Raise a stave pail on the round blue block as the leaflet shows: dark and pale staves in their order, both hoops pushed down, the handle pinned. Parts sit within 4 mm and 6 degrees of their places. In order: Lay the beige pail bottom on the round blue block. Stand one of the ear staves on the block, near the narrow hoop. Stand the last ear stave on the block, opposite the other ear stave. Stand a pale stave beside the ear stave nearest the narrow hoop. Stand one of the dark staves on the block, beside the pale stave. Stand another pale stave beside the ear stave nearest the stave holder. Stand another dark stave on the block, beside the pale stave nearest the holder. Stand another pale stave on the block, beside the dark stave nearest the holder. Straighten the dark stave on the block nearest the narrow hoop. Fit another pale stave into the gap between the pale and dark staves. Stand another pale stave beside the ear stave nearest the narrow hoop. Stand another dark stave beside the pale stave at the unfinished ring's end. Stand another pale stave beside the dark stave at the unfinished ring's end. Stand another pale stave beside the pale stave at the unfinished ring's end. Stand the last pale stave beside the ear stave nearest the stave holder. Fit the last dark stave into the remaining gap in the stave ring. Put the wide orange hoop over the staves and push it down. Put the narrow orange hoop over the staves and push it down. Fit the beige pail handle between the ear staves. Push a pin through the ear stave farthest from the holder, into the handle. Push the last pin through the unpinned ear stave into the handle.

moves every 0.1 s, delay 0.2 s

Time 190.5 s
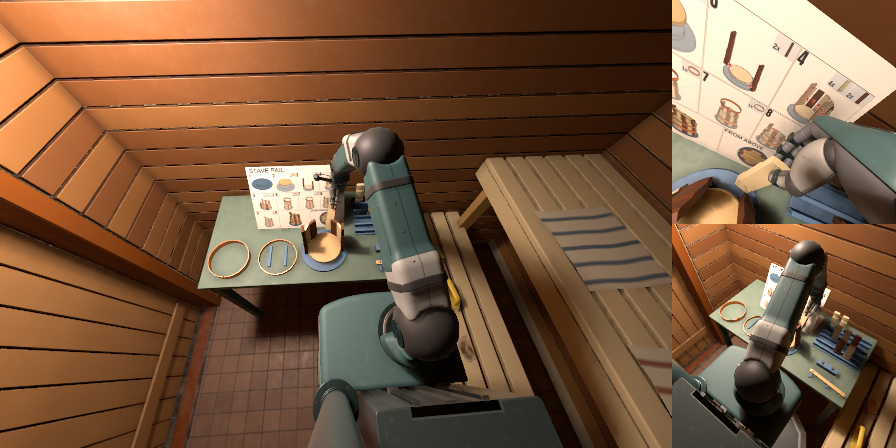C558 R499699399485587454512548587007t515534624i524557625m506557624e524577338 E496558

hold
hold
hold
R500499499
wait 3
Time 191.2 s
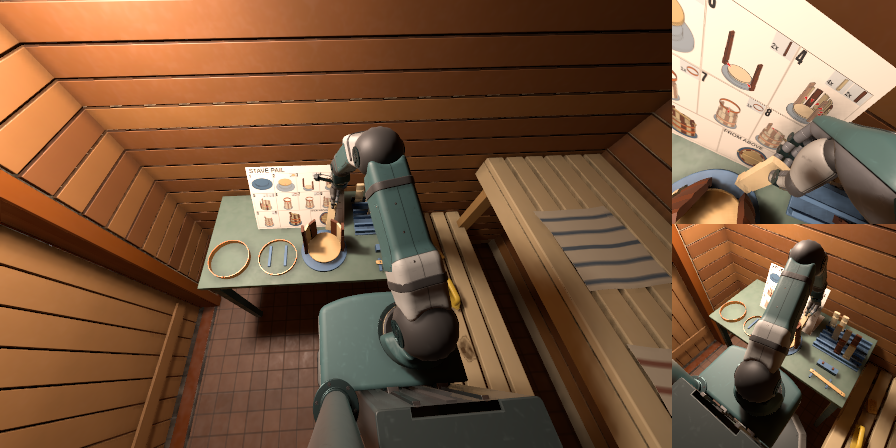C558 R499699399485588454513548587007t515534624i524557625m506557624e524576338 E496558

R501500499503502501500i499494498m500496499
R501500497505503502500
R500500492505502502500
R498502488503500501500
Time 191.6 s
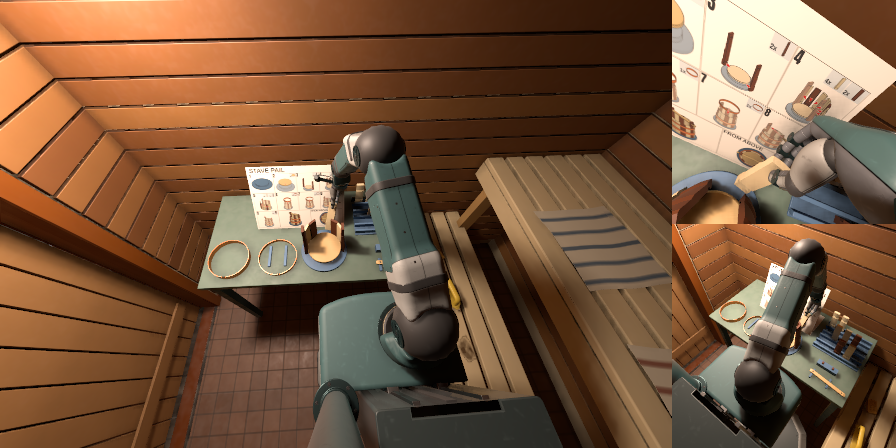C558 R499699399483589457514545588007t515535624i524556625m506557625e524575338 E496558

R498504490
R499506493
R499506496
R499505497t500508498i499495498m500497499
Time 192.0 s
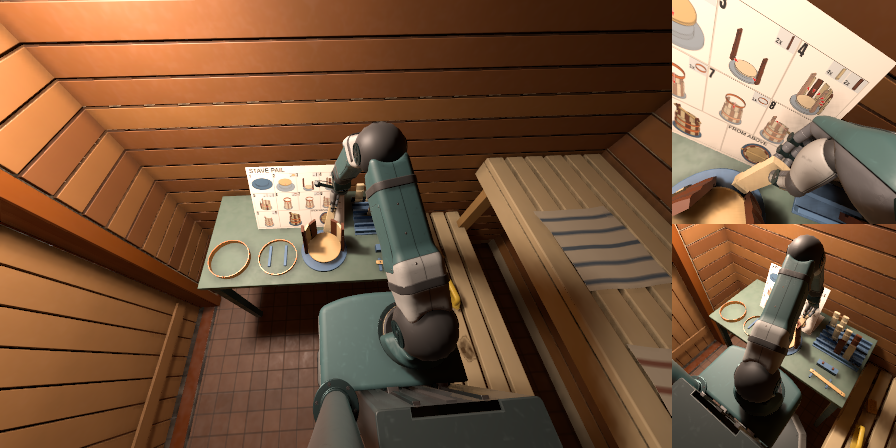C558 R499701395481590460514542590007t515535624i524556625m506557625e524573336 E496558

Rt500503499i500498499m500499499
Rt500499500i500501500m500501500
Rt500497500i500504500m500503500
Rt500497500m500503500
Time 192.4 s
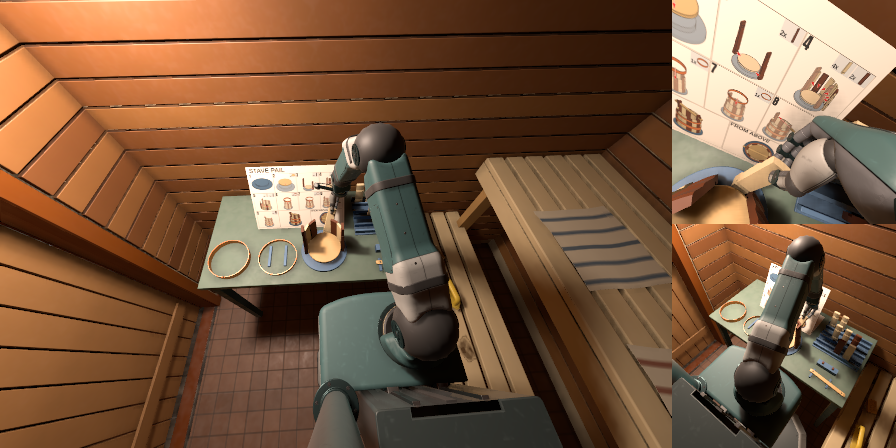C558 R498702394481590460514542590009t515533624i524557625m506558625e523573337 E496558

Rm500503500
Rt500501500i500502500m500503500
Rt500501500i500502500
hold
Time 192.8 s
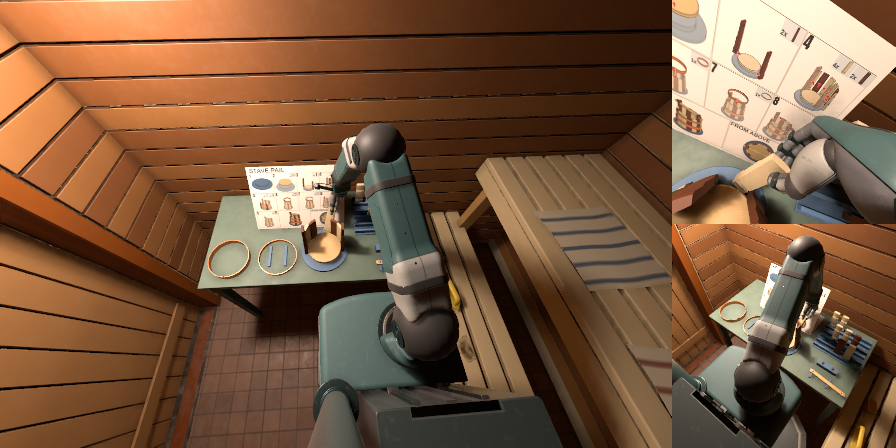C558 R498702394481590460514542590014t515531624i524560625m506561625e523573337 E496558

R497499496
R494497492500499500500
R492496487
R490496484500500501500i500501500
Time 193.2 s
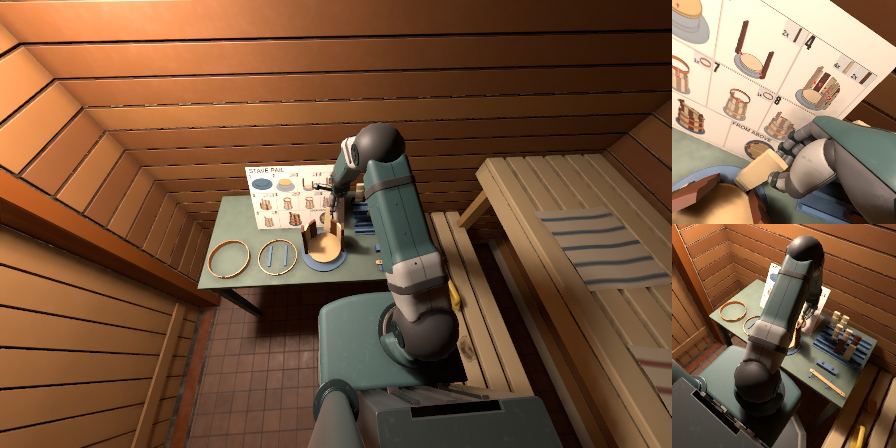C558 R497702393481590460513543590015t515532624i524562625m506562625e523573336 E496558

R492497483t500499500
R494499482m500501500
R496499485
R497500488t500494500i500506500m500506500
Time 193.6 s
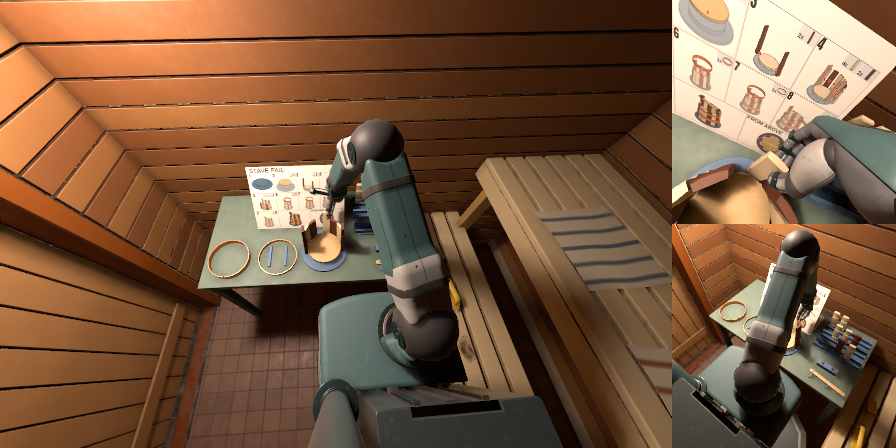C558 R494701386481590460513543590016t515532624i524563625m506562625e521569333 E496558

R498500493
hold
hold
R500500500500500500500
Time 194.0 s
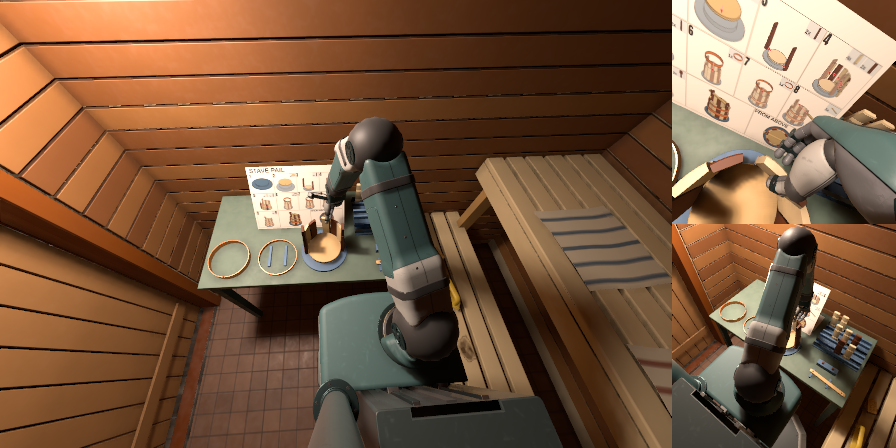C558 R493701381480590460512543590026t515527624i524568625m506568625e520567332 E496558

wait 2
R500499499505500502500
R499498498511500504500
R499498496516501506500
R498498495519501508500
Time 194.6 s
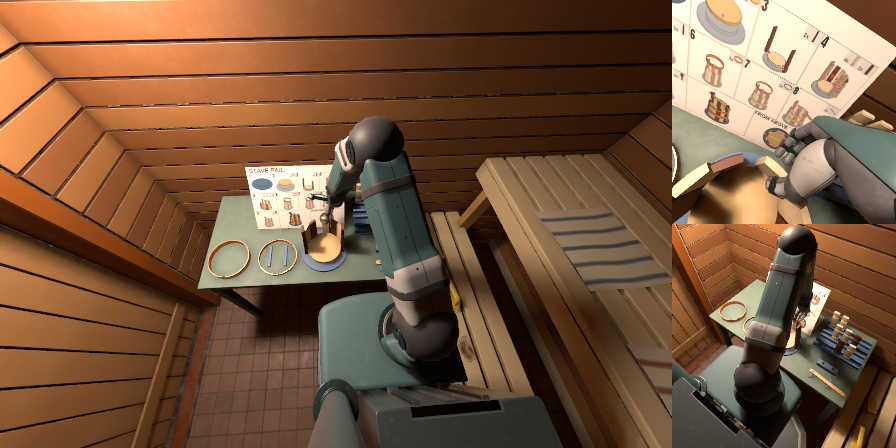C558 R493701381479591465512538592028t515526624i524569625m506568625e520567331 E496558

R498499496519500508500
R498500496518500507500
R499501496515500507500
R499501497512501506500
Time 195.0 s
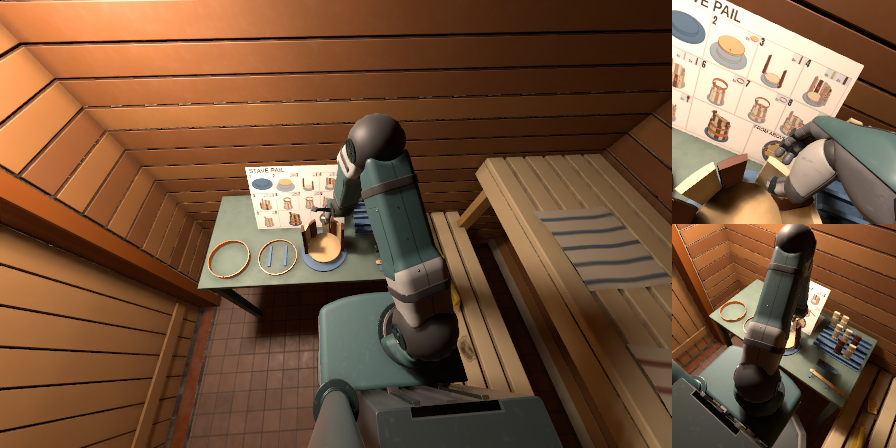C558 R492700381468594491509513599028t515526624i524569625m506568625e520564330 E496558

R499501498507500503500
hold
R500500500
hold
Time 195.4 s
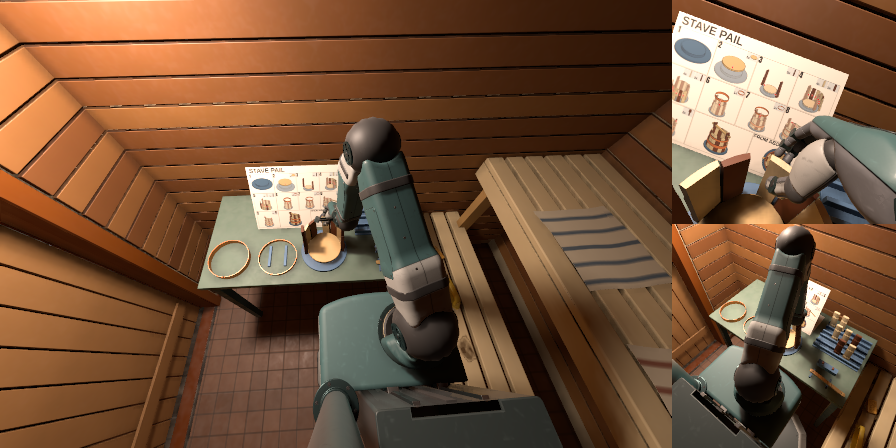C558 R491700380462593504509499600028t515526624i524569625m506568625e519567331 E496558

hold
R500500501
R500500502t500504500i500496500m500495500
hold
Ri500496500
Rt500503500i500496500m500495500
Ri500496500m500495500
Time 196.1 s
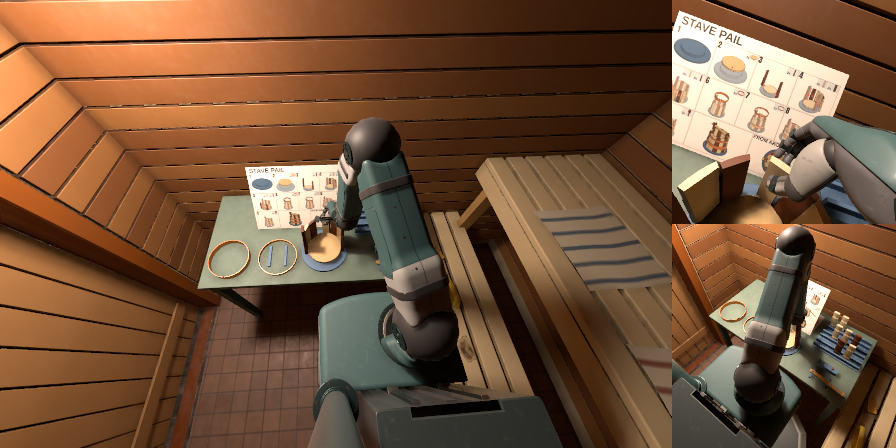C558 R491700381462593504509499600021t515529624i524565625m506564625e519567331 E496558

Rt500502500i500496500
Rt500503501i500495500m500495500
Ri500495500m500495500
Rt500503500i500495500m500495500
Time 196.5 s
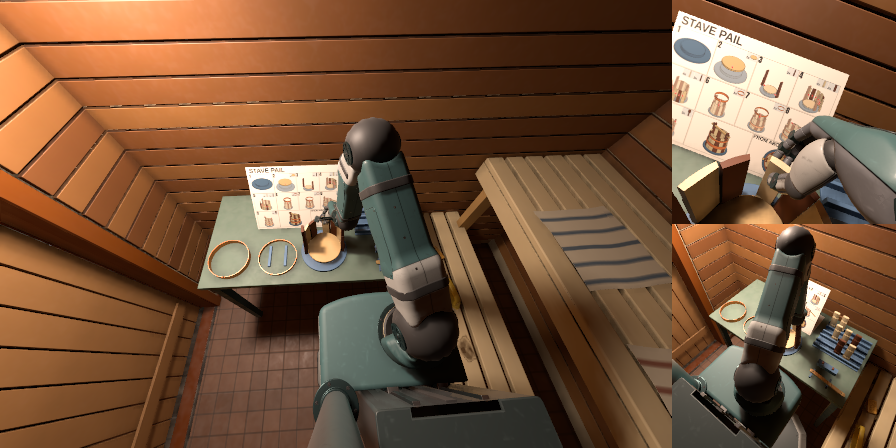C558 R491700381462593504509499600015t515531624i524562625m506560625e519567331 E496558

Rt500503500i500495500m500495500
Ri500499500m500499500
Rt501509498i499498499m500498498
Rt501516495i498496498m500495497
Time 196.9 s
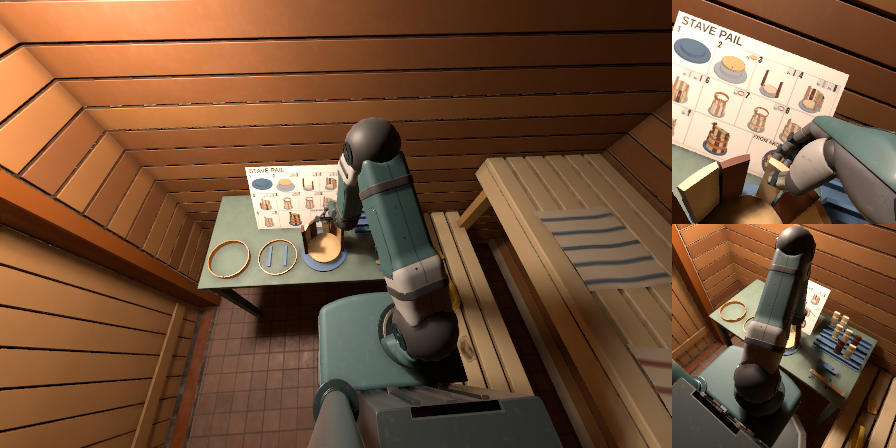C558 R491700381462593504509499600009t515532625i524557626m506555626e519567331 E496558

Rt502518494i498493497m500493496
Rt501516494
Rt501516495i499491497m499491496
hold
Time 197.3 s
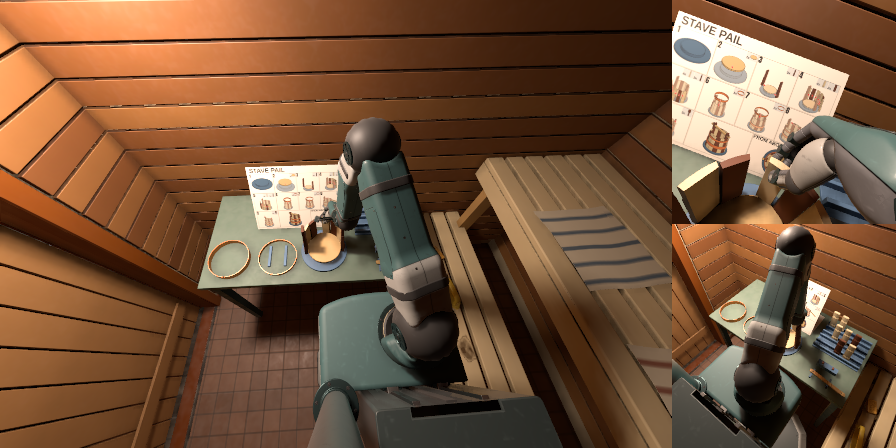C558 R491700381462593504509499600007t515535624i523557626m507556625e519567331 E496558

hold
R501499501501501501500
hold
R501500501502500500500
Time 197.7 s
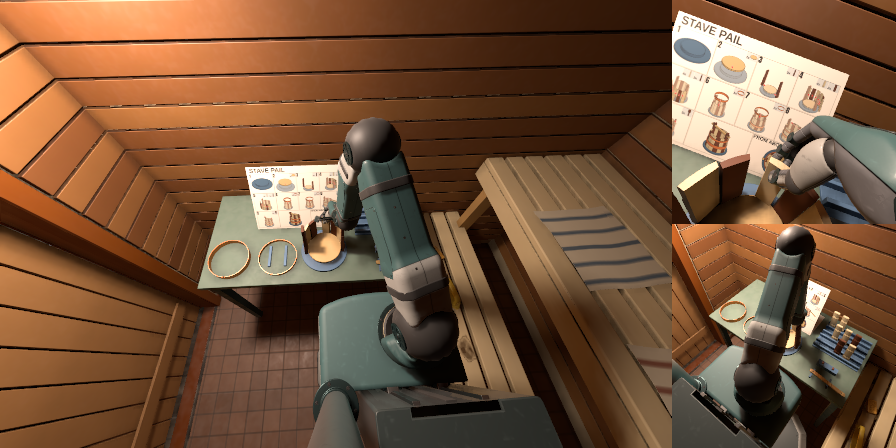C558 R491700381462593504509499600006t515534625i524556625m506555625e519567331 E496558

R501499501
R501498501501500500500
R500498502
R500499501
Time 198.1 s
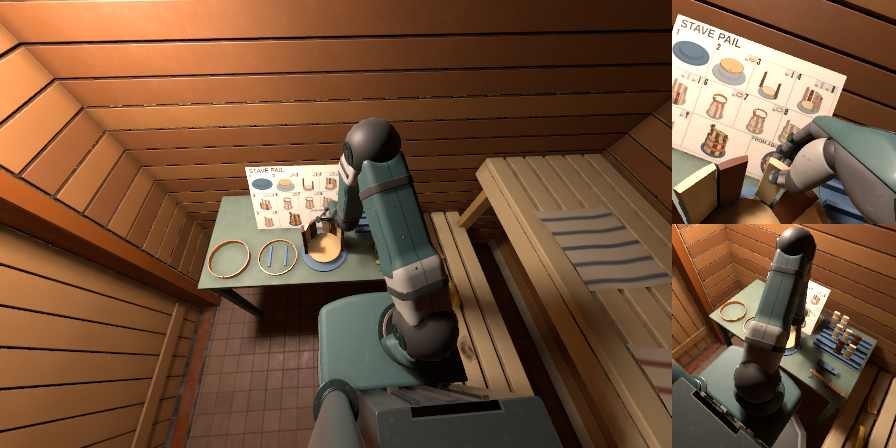C558 R491700381462592507509497599006t515534625i524556625m506555625e519567331 E496558

hold
hold
hold
R501500500
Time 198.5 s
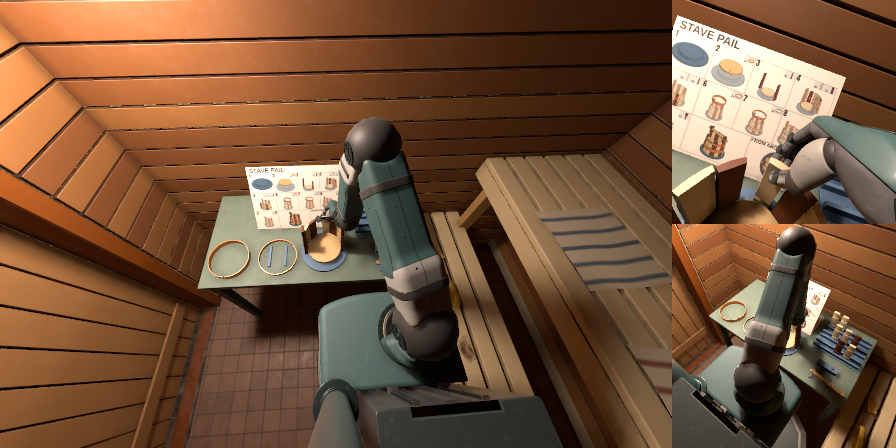C558 R491699382462592507510496599006t515534625i524556625m506555625e519567331 E496558

R501500500499500499500
R502500500
R502500500499500499500
R502500500
R502500500499500499500
hold
